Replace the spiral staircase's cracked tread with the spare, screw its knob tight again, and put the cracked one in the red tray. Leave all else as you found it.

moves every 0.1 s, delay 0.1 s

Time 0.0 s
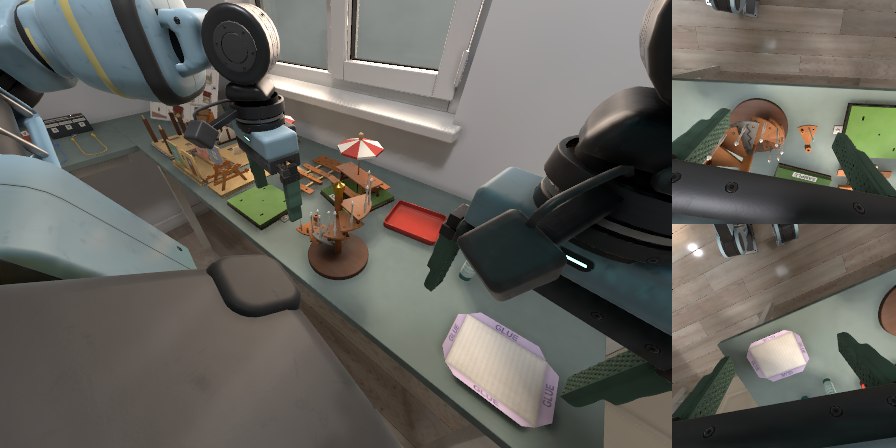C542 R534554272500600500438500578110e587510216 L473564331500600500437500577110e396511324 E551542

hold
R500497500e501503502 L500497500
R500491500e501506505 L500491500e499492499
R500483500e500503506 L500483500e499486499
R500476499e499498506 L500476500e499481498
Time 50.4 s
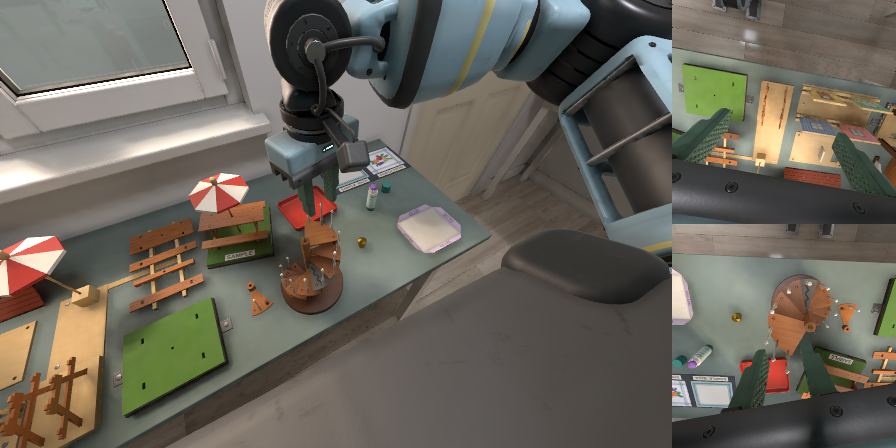C551 R491570312500600500427501431034e568519326 L389561233500600500410500456110e380507157 E474551

R487508489
R495506496499501500500
R499502499
hold
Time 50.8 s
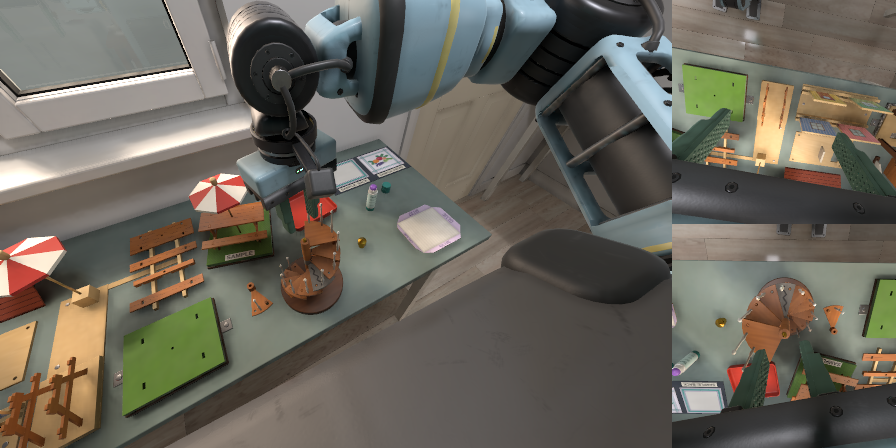C551 R486573308500600500426500433034e560519326 L389561233500600500410500456110e380507157 E474551

hold
R500504500500499500493
R500510500500498500500
R500519500
R500525500500499501500
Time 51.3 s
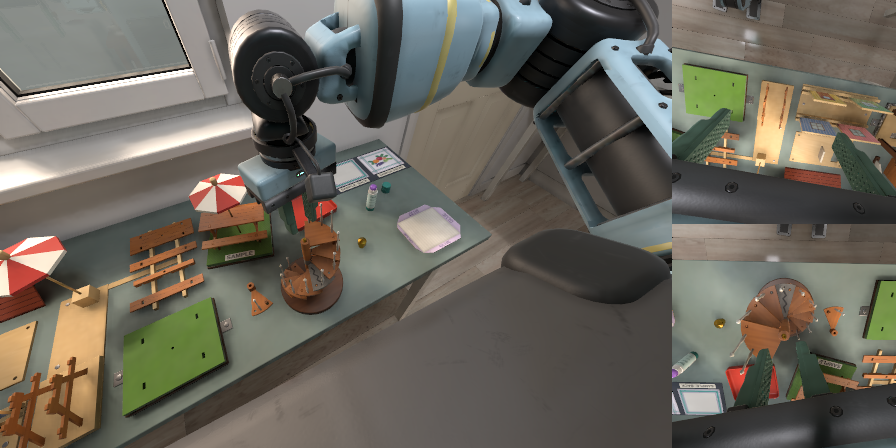C551 R486575308500600500427500432027e560520326 L389561234500600500410500456110e380507157 E474551

R500527500
R500525500
R500518500e498506501
R500512500
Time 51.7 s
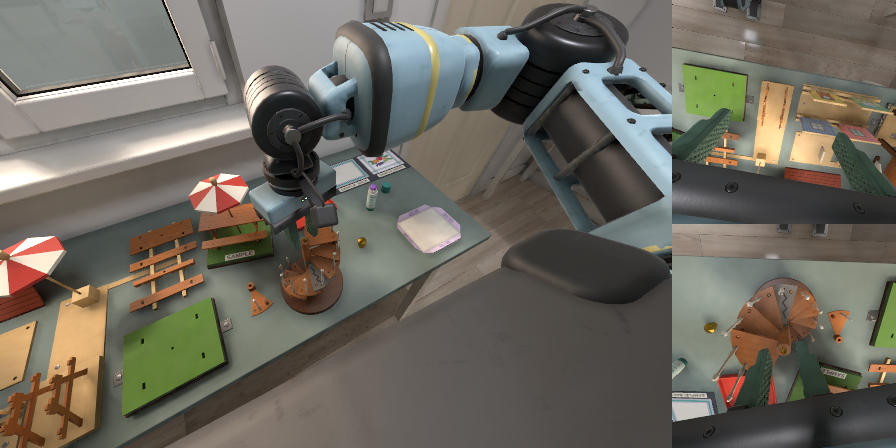C551 R486586308500600500427500431027e560526327 L389561234500600500410500456110e380507157 E474551

hold
hold
hold
R500500500500500500482
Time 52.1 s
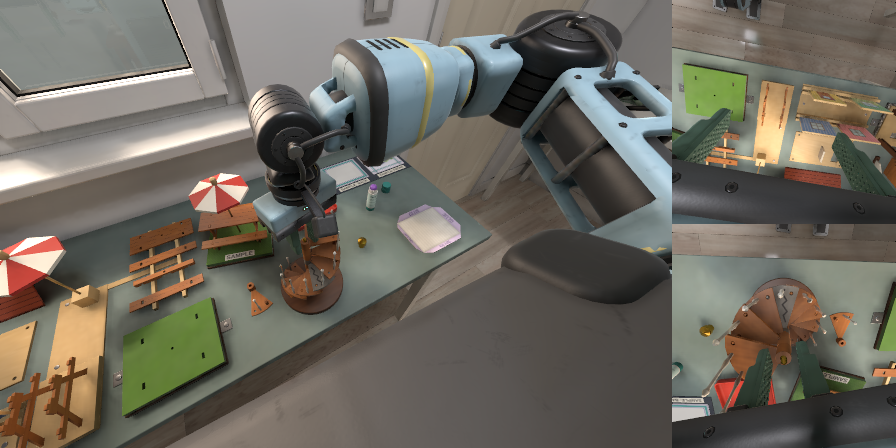C551 R486589308500600500427500431027e560527328 L389561233500600500410500456110e380507157 E474551

hold
hold
hold
hold
R500500500500500500494
hold
R500500500500500500504
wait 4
R500496500
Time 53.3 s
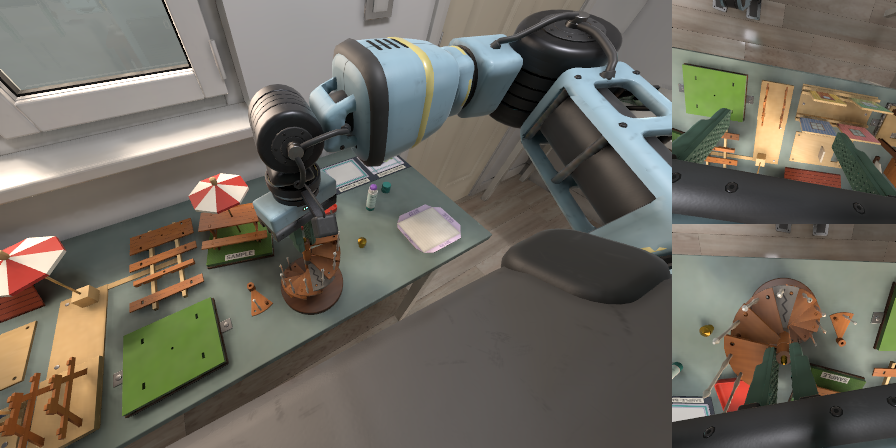C551 R486589308500600500427499431014e560527328 L389561233500600500410500456110e380507157 E474551

R500489500
R500479500
R500472500
R500474500
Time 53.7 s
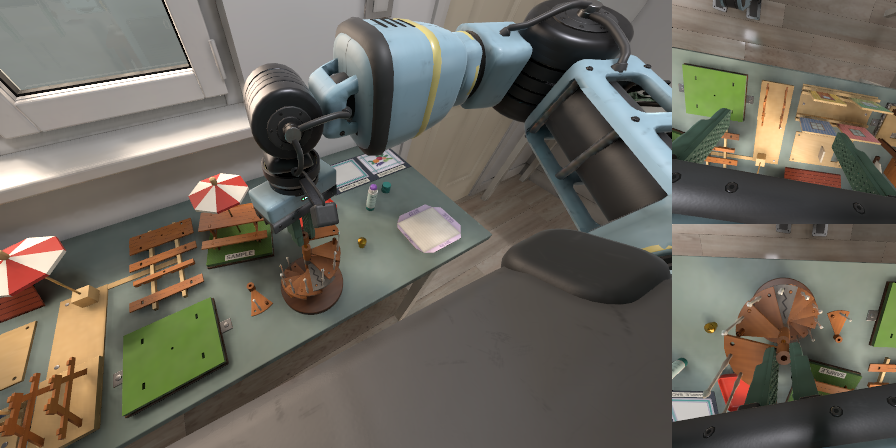C551 R486583307499600500427499431014e560525327 L389561233500600500410500456110e380507157 E474551

R500482500
R500491500
hold
hold
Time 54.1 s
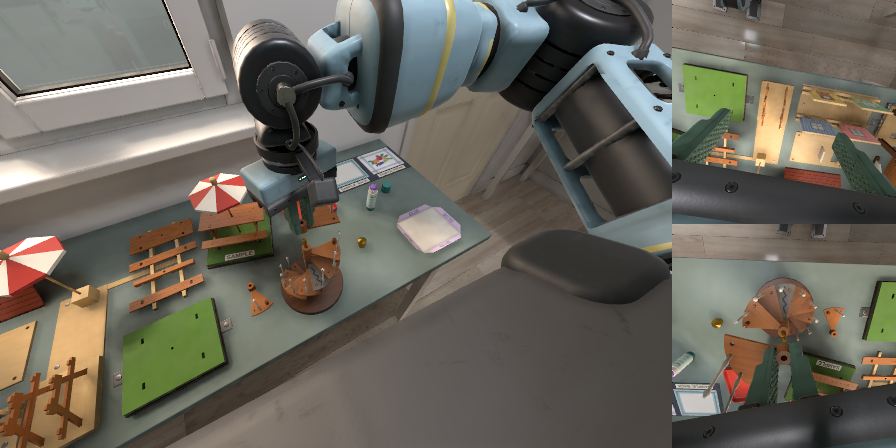C551 R486576308500600500427500431014e560521326 L389561233500600500410500456110e380507157 E474551

hold
R502500506500503500500
R505500514501507499500
R510501527500514500500e513498499
R513501539500520500500
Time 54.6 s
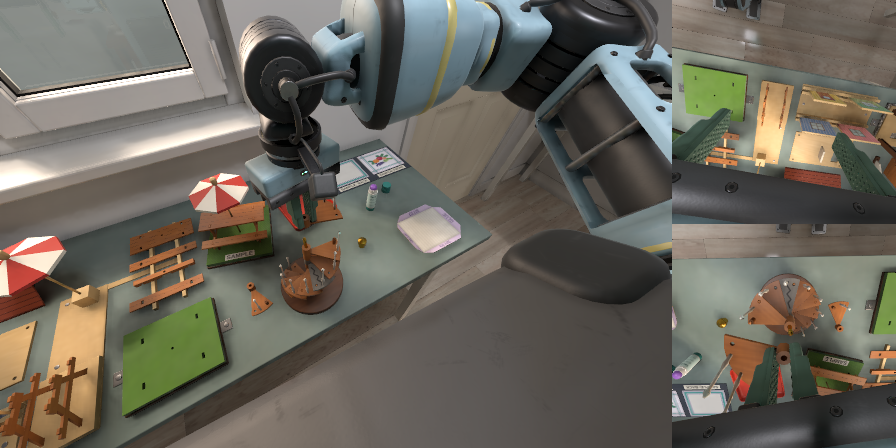C551 R487576312500600500423500437014e562521326 L389561233500600500410500456110e380507157 E474551

R516506547500524500500
R517514549500525500500
R516525545501523500500
R513534539501520500500
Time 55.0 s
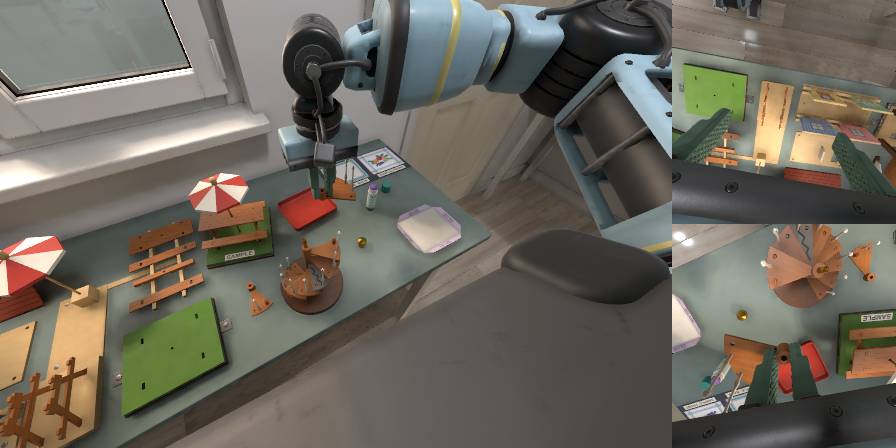C551 R494580332500600500405500468014e570523326 L389561233500600500410500456110e380507157 E474551

R510541530501516500500
R507545523500512500500e503518502
R505547516500507500500
R503548511501505500500
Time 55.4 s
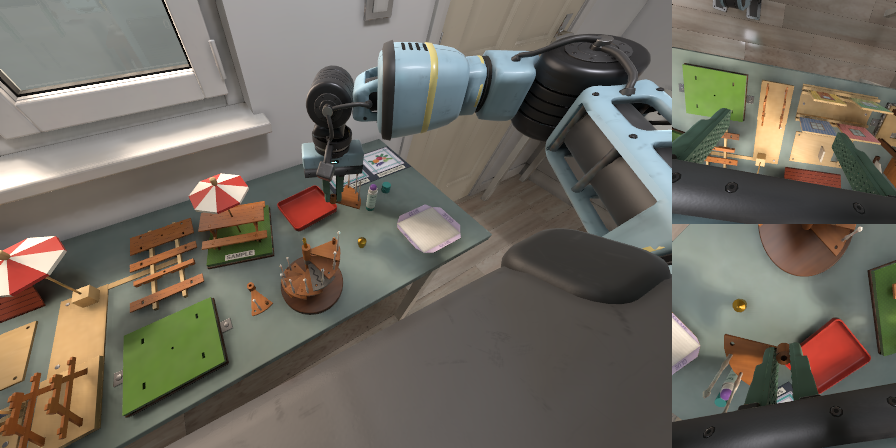C551 R498599344500600500401500489014e572532328 L389561234500600500410500456110e380508157 E474551

R502551506501503500500
R500548504500502501500
R500542501
R500532500
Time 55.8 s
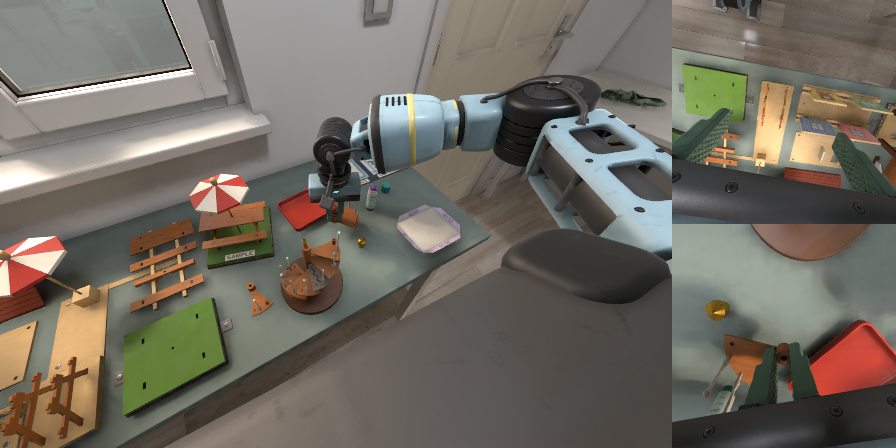C551 R499620347500600500400500494014e570543329 L389562234500600500410500456110e380508157 E474551

R500521500
R500512500
R500505500
R500502500500500500520
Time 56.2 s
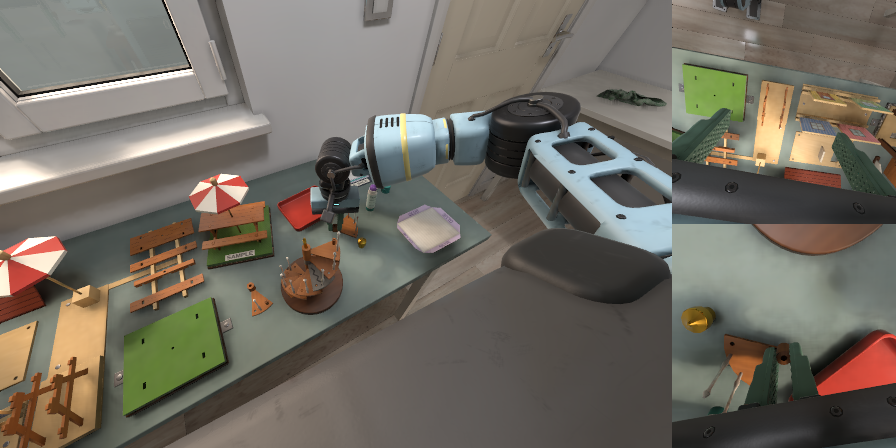C551 R499628347500600500400500494014e569548328 L389562234500600500410500456110e380508157 E474551

hold
hold
hold
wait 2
R500494500
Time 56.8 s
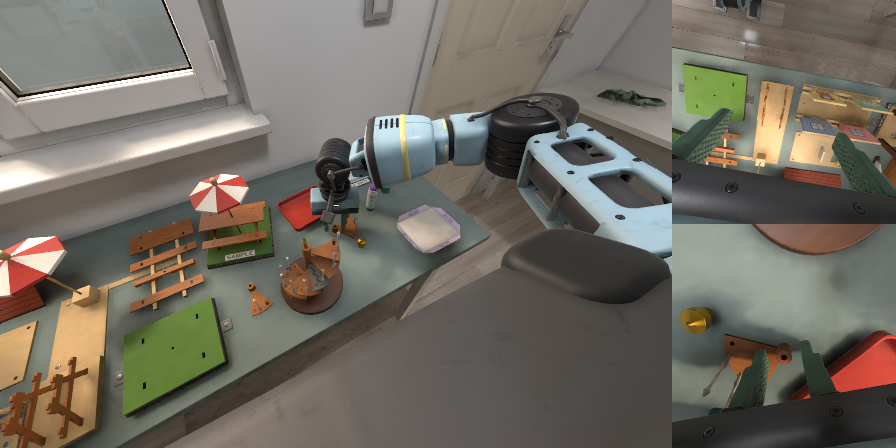C551 R499629347500600500400500494034e569548328 L389562234500600500410500456110e380508157 E474551

R500486500
R500474500e502483501
R500464499
R500456498500499500500
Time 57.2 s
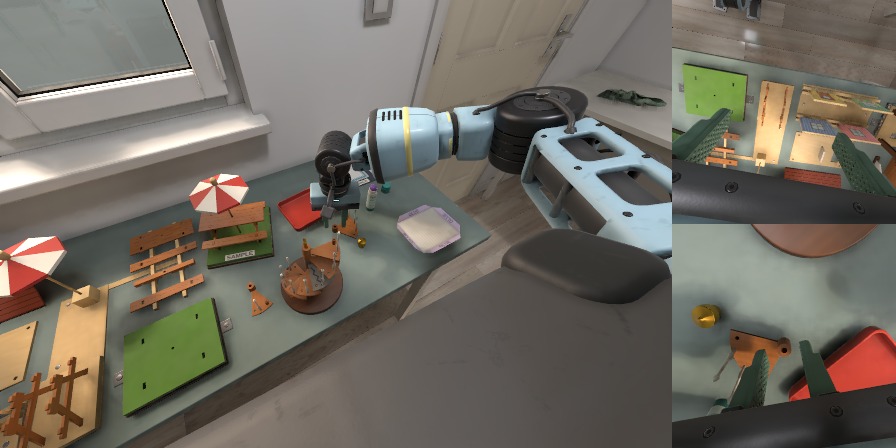C551 R499623347500600500400500494034e570544328 L389562234500600500410500456110e380507157 E474551

R500454496500497500500
R498453493500495500500
R496454489500493499500
R494456484500489499500
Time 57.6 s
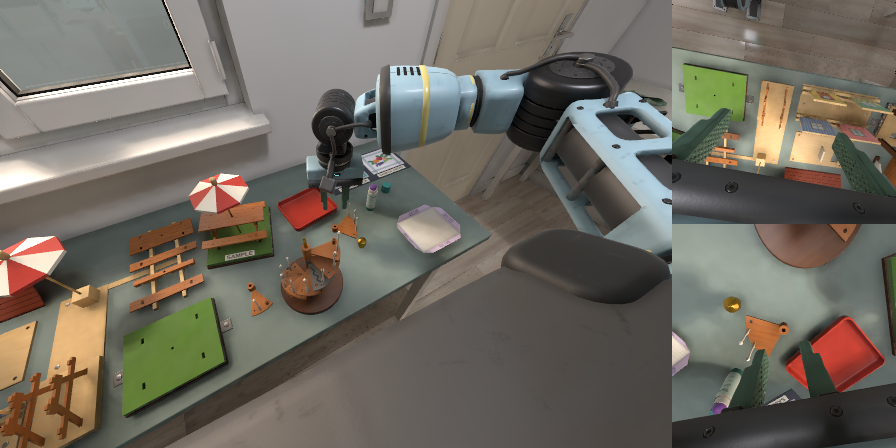C551 R498603345499600500401500489034e572535328 L389561234500600500410500456110e380507157 E474551

R492458478500485500500e497477498
R490463470500479500500
R488469462500474500500
R485478457500470499500
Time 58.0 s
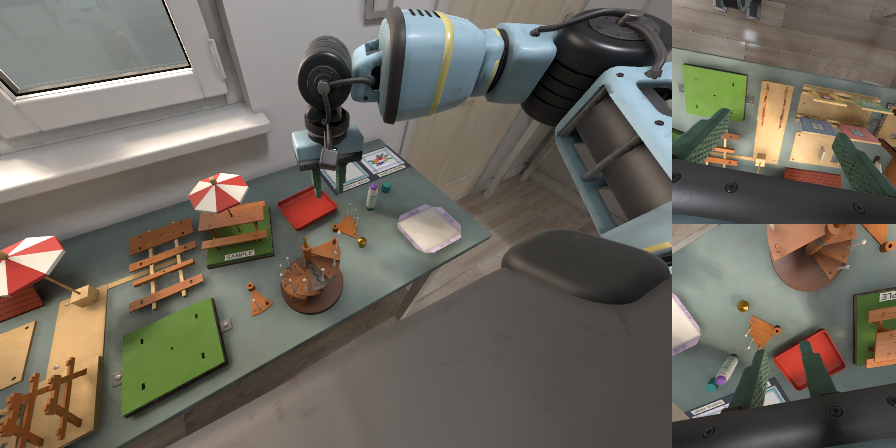C551 R495584335500600501406500467034e571525327 L389561233500600500410500456110e380507157 E474551

R484487453499467499500
R485495456499469500500
R487500461500473500500e483496500
R490501473500481500500
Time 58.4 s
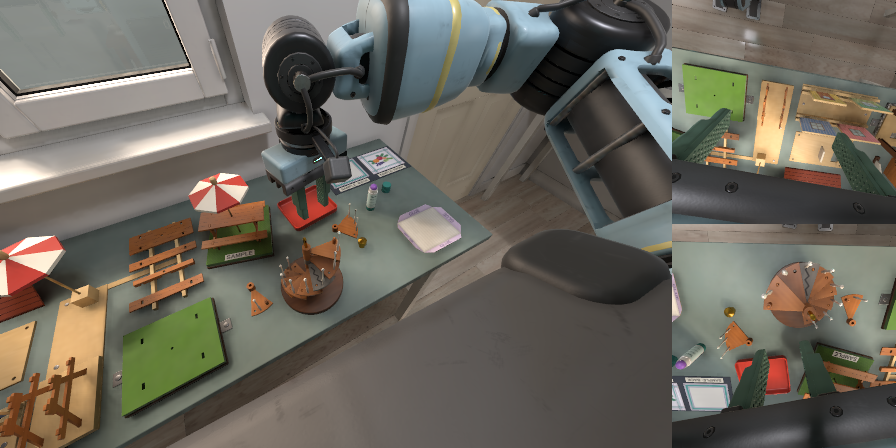C551 R489577316500600500430500428034e565522327 L389561233500600500410500456110e380507157 E474551

R494500484499489500500
R498501492499495500500
hold
R500500500
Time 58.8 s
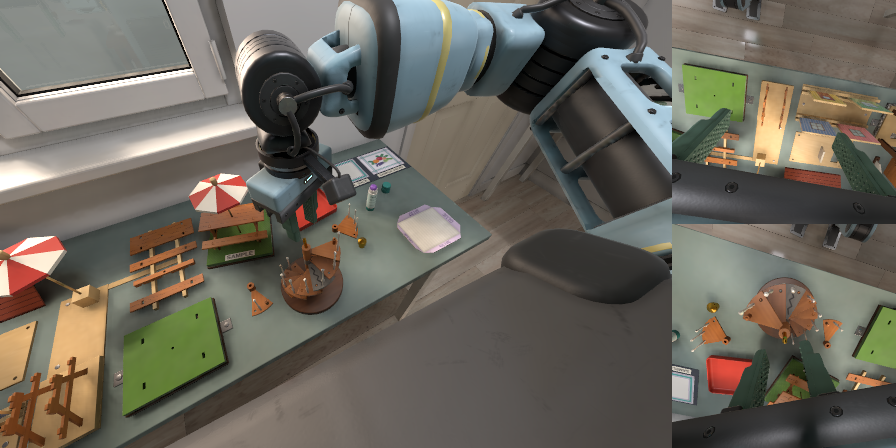C551 R486578308500600500446500416034e560522327 L389561233500600500410500456110e380507157 E474551

hold
R500500500500500500493
R500504500
R500509501
R500518501
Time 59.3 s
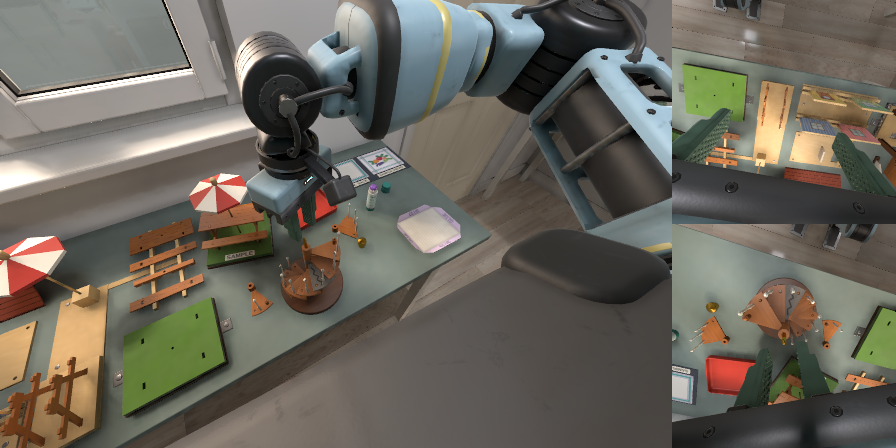C551 R486579308500600500446500416027e560522327 L389561234500600500410500456110e380507157 E474551

R500526500
R499528500
R499524500500499500500
R500518500
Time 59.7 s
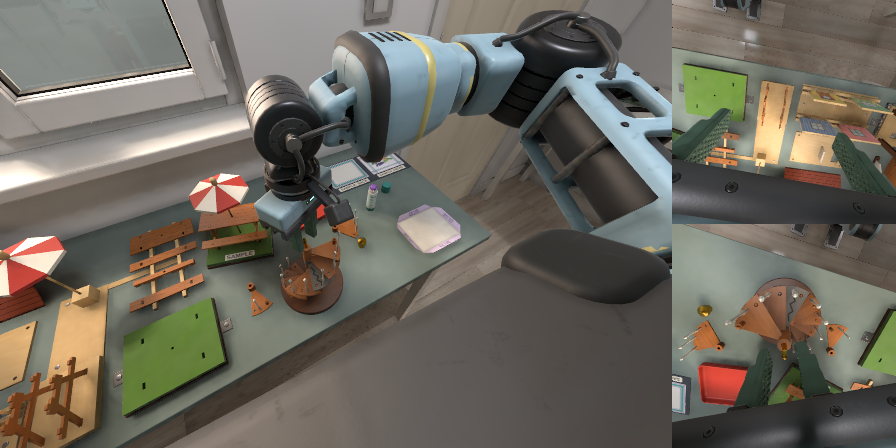C551 R486588308500600500446500416027e559528328 L389561233500600500410500456110e380507157 E474551

R500511500e498502500
R500505500
hold
R500500500
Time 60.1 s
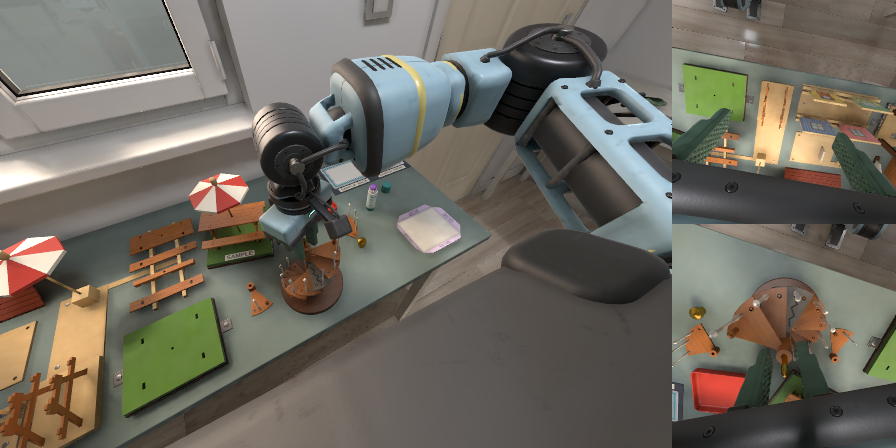C551 R486594308500600500447500415027e559530328 L389561233500600500410500456110e380507157 E474551

R500500500500500500482
hold
R500500500
hold
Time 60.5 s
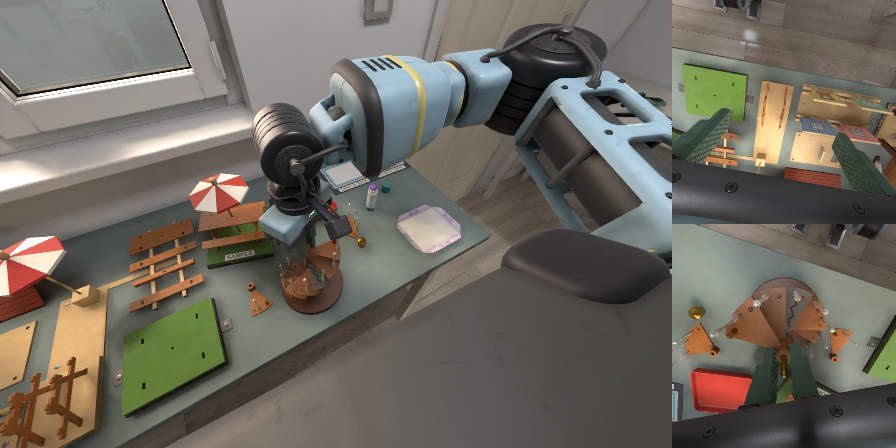C551 R486594308500600500447500415014e559530328 L389561234500600500410500456110e380507157 E474551

hold
R500500500500500500494
hold
R500501500500500500504
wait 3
R500497500
R500493500
R500486500
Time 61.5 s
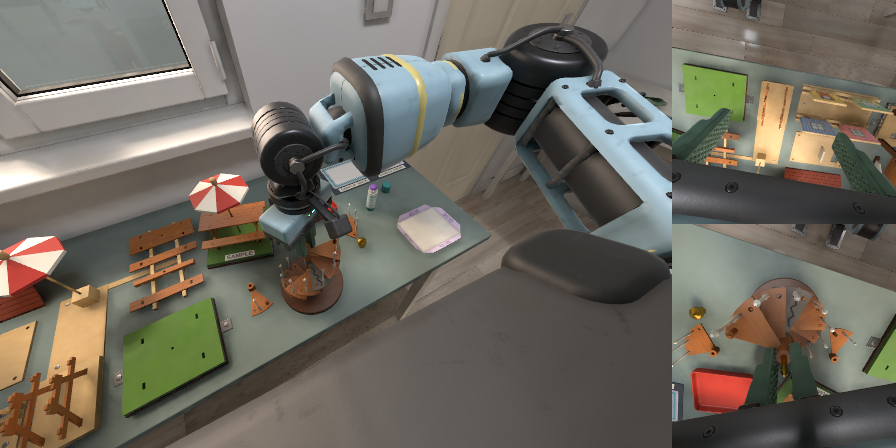C551 R486593308500600500447500415014e559529328 L389561233500600500410500456110e380507157 E474551

R500480500
R501475500
R500474500
R500480500
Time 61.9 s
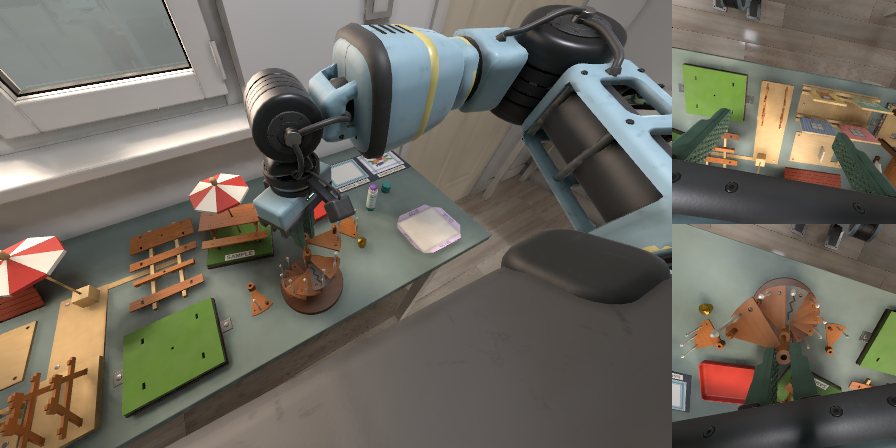C551 R486584308500600500447500415014e560526327 L389561233500600500410500456110e380507157 E474551

R500488500
R500494500
hold
hold
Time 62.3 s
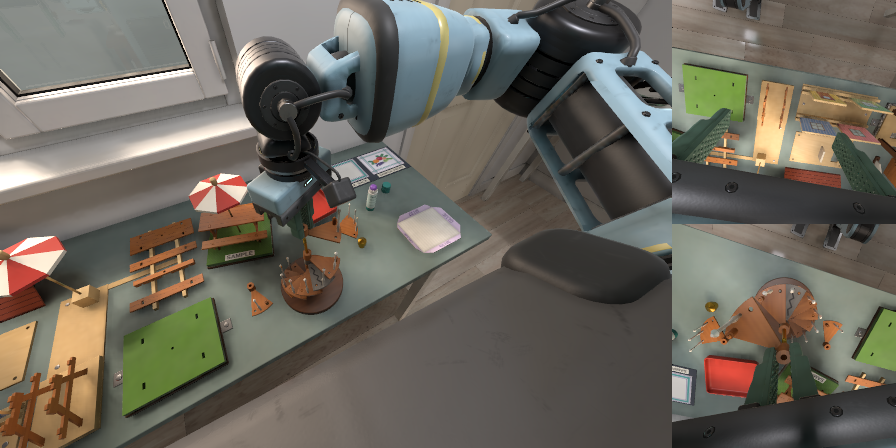C551 R486579308500600500447500415014e560523327 L389561233500600500410500456110e380507157 E474551

hold
R505501502500505500500
R512500505500511500500
R522500510500520500500e523496498
R531501513500527500500
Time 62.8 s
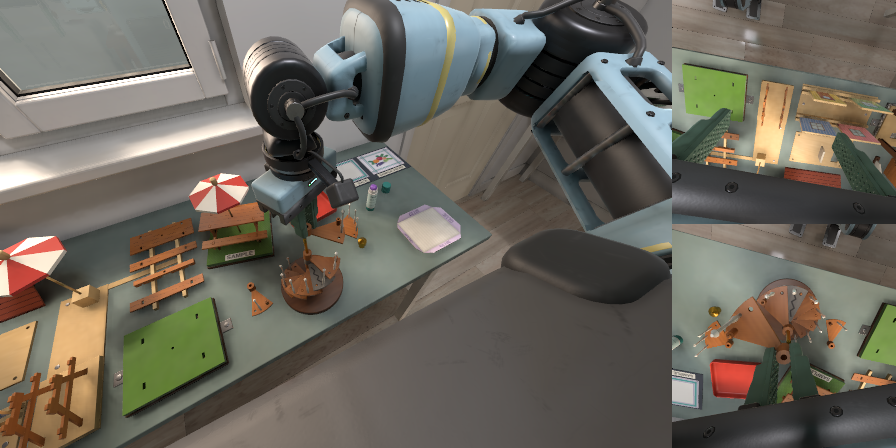C551 R488579309500600500440500420014e563523327 L389561234500600500410501456110e380507157 E474551

R537506515500532500500
R538513516500535500500
R535525515500532500500
R530535514500528500500e531516496
